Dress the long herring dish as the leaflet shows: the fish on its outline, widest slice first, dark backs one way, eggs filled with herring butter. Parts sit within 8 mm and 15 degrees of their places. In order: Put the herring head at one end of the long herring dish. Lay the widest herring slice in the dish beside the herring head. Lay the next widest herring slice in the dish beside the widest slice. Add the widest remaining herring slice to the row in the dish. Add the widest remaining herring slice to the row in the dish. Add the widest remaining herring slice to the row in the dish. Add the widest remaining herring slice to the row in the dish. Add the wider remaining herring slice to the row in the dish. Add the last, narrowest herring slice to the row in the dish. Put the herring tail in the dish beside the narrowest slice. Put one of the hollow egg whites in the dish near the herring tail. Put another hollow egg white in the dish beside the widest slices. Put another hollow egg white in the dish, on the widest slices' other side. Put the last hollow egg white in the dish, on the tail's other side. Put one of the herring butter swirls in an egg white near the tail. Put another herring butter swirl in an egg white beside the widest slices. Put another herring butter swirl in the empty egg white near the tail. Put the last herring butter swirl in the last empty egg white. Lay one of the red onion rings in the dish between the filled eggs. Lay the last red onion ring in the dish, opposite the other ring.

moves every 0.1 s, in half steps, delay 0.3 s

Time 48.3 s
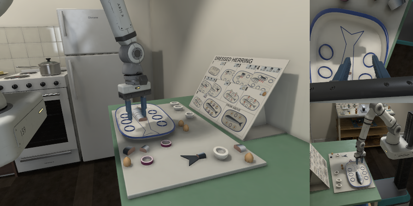C516 R478564410500600500420500440048e449418389

R485532395497464500500
R490532422498472501500
R495524451498482501500
R496512475500490500500
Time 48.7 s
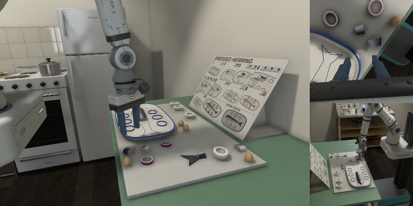C516 R475568386500600500440500420048e455417377

R498504491
hold
hold
hold
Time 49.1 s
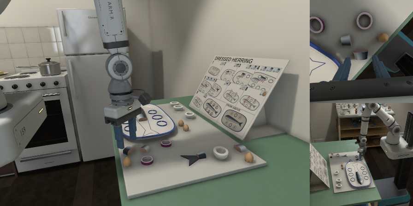C516 R474571379500600500448500415048e459420374

R500510503
R498522504500502500500
R500530503
R501532502500500500484
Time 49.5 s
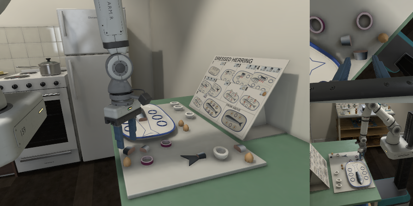C516 R474571379500600500448500415048e459420373

R500524500500500500500
R500514500
hold
hold
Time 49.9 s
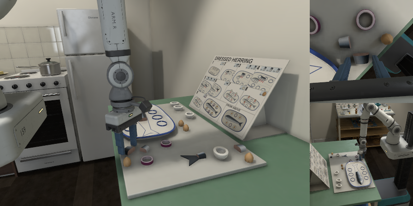C516 R474578380500600500447500415042e464425376

hold
hold
hold
hold
hold
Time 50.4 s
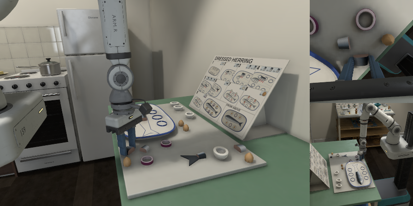C516 R474578380500600500447500415032e464426376

R500490500
R498476501
R498460501
R500448503500496500500
R502444516500478500500
R506448534499454498500
R510466555497428500500
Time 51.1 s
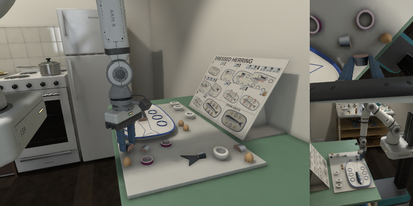C516 R474573380500600500447500415032e459420374

R514486570498408501500
R515498579498400501500
R514500580500398500500
R514498580500398500500
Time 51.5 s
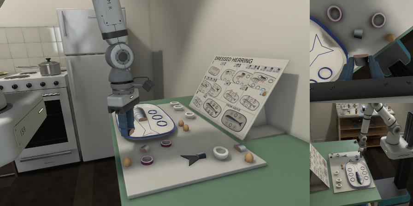C516 R475564388500600499482500402032e451415378

R514500577500398500500
R515502579500398500500
R515502579500396500500
R513506579500396500500
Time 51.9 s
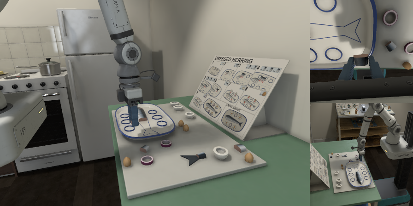C516 R478564402500600499543499410032e450417385

R514512577500398500500
R513516573500406500500
R513516566502416499500
R508514547502438499500
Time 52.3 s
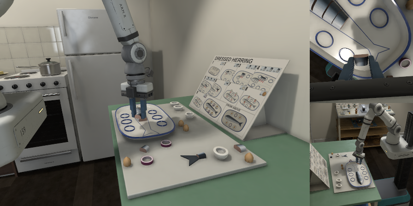C516 R481565418500600499592500461032e449421393

R505510529502460499500
R503504513500480500500
hold
hold
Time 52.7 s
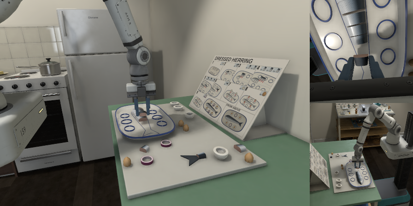C516 R483568432500600500598500522032e450427401

R500500500
hold
R498506501
R498518501
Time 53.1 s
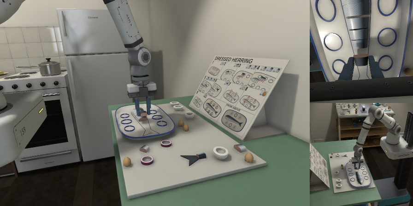C516 R484569433500600500596500527032e450427402

R498528501
R500534500
R500528503
R498520504
R498510507
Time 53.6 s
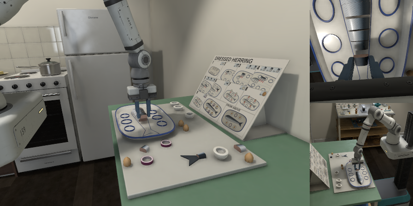C516 R483573433500600500596500527032e452431404

R498508504
R500504503500500500513
hold
hold
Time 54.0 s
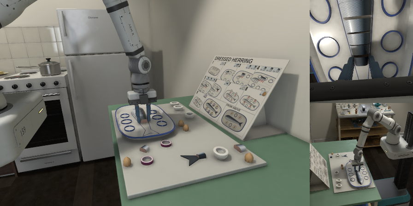C516 R483576434500600500596500527032e452433405

hold
hold
hold
R500490500
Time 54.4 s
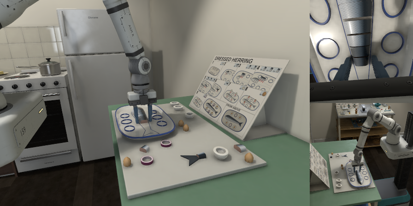C516 R483577434500600500596500527045e452434406

R500480500
R500466500
R502458496500502500497
R522450483500512500500
R543450464500524500500
R571466445501540502500
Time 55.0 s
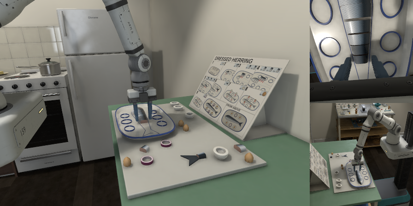C516 R483572434500600500596500527045e450429403

R590486433501552502500
R601498428500558500500
R601500425499558498500
R600498426499558498500
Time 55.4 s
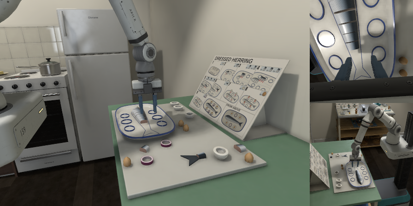C516 R491564428500600500599500512042e452425397

R600500426500558500500
R601500425500558500500
R601500425500558500500
R600498426500558500500
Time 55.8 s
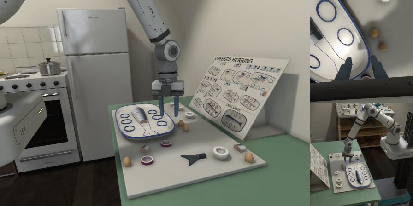C516 R514564411500600500594500466042e465431384

R600500426500558500500
R600504426499558498500
R600508426499556498500
R592520432500552500500
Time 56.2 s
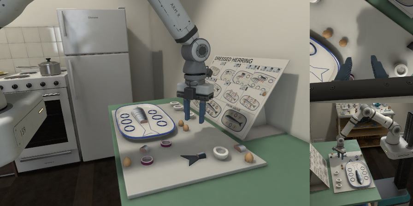C516 R532564398499600500576501435042e472436377

R582530439500546500500
R561530455499536498500
R541520471500524497500
R517510487
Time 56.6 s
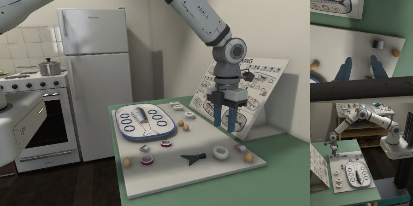C516 R552566384499600500545500411042e481447368

hold
hold
R500498500
R500498500
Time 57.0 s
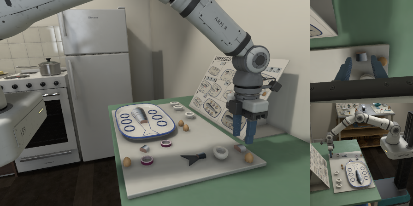C516 R561571377500600500528500404042e486457364

hold
R500502500
R498510501500502500500
R500522503
R500536503
R500542500500500500484
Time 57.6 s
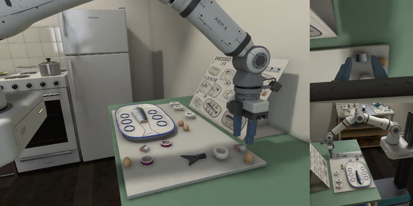C516 R561571377500600500528500404042e486457364

R500532500
R500516500
hold
hold
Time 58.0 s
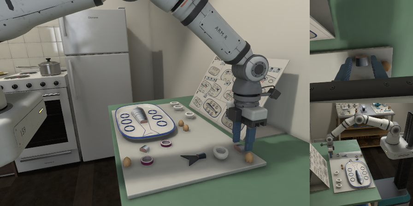C516 R561579377500600500527500404041e487463365

hold
hold
hold
hold
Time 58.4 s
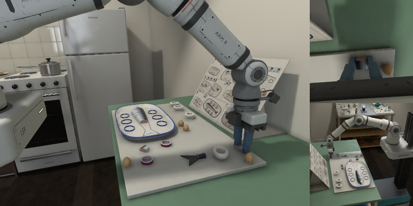C516 R561580377500600500527500404027e487463365

hold
R500486500
R500472500
R500452500
R494442502500502500500
R474438515500514500500
R447446533500530500500
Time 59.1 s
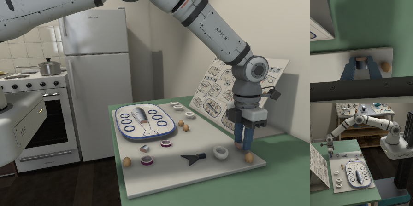C516 R561576377500600500527500404027e487461364

R417466553501548502500
R398486568501560502500
R388498574500564503500
R386500575500566503500
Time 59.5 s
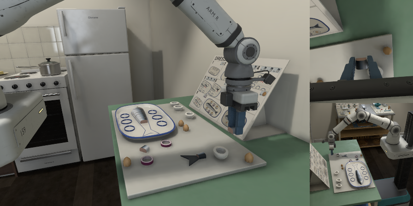C516 R554565381501600500513500401027e482449366

R386500575501568502500
R388500574501568502500
R388500574501566502500
R386502575501566502500
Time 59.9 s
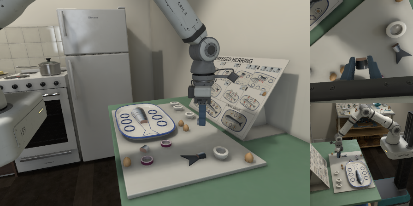C516 R532564396500600500469500405027e473436375

R386502575501568502500
R389506575501568502500
R397514569501562502500
R409520559501554502500
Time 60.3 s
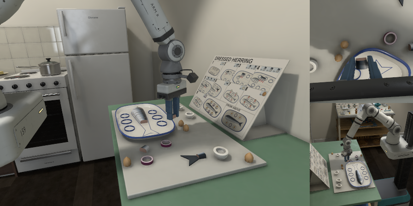C516 R506564413500600500425500434027e460427387

R433520544501542502500
R455516530500528500500
R478508514500514500500
R492502506
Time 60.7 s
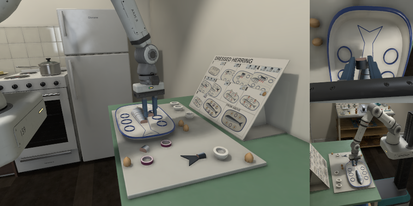C516 R488567425500600500406500467027e452426397

hold
hold
R502512499
R502524499501498502500
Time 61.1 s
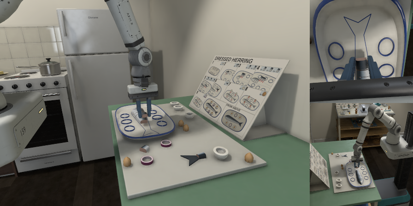C516 R485568427500600500404500473027e451426399

R502534499
R500534500
R498526504
R498516507
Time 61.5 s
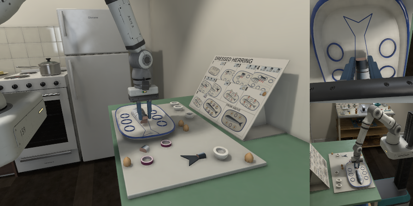C516 R485572427499600500404500472027e452428399

R498508507
R500504503499500498513
R498502501
hold
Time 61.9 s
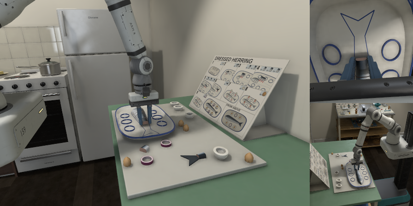C516 R485576428499600500404499472027e455432402

hold
hold
hold
hold
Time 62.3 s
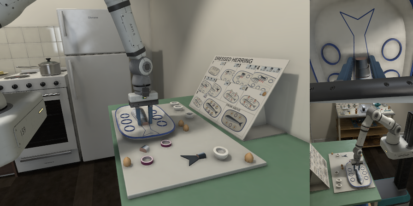C516 R485577428500600500404500472040e454433402

hold
R500492500
R500482500
R500468500
R500458497500496500497
R501450484500480500500
R500452467500458500500
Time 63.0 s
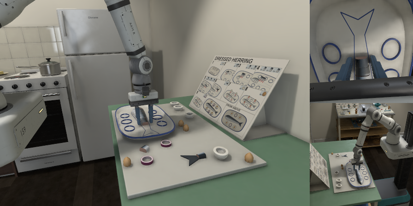C516 R485575428500600500404500472040e454431402

R502468450500432500500
R504488436500412500500
R506500432500402500500
R505500431499402498500
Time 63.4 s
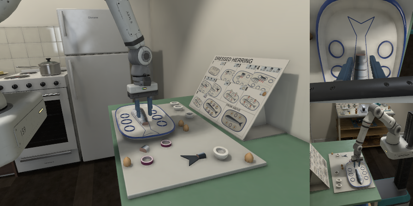C516 R485566425500600500409500459037e450424397

R503500432499402498500
R502500430497400500500
R505504431497400500500
R505508431499400498500
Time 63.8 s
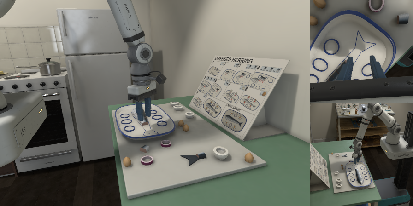C516 R486565412500600501452501412037e452421389

R503514432499402498500
R504518434499402498500
R504522436497408500500
R505520444497420500500
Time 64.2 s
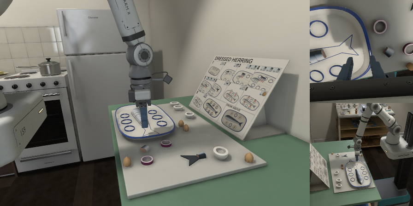C516 R487566398500600500519500402037e455419382

R503516458497440500500
R501512472500460500500
R500506487500480500500
hold
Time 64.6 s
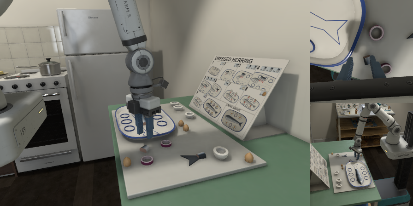C516 R488570385500600500577500436037e461422374

hold
hold
hold
R500510497
